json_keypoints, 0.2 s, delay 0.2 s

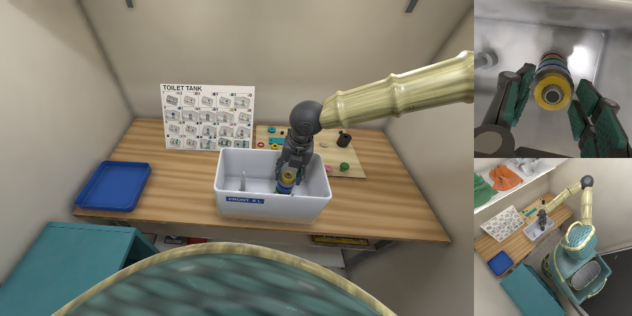R 545 -47 173, 0 0 -100, -2 -100 0, 54. Base. Camera 126 20 702, 63 17 -75, 26 -97 0
{"arm": {"points": [544.8, -46.8, 293.1, 545.6, -9.6, 173.2, 544.2, -83.5, 173.1]}, "base": [0.0, 0.0, 0.000]}

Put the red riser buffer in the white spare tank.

{"arm": {"points": [558.6, -41.0, 343.0, 555.3, -9.8, 223.1, 562.0, -71.3, 222.9]}, "base": [0.1, 0.0, 0.001]}
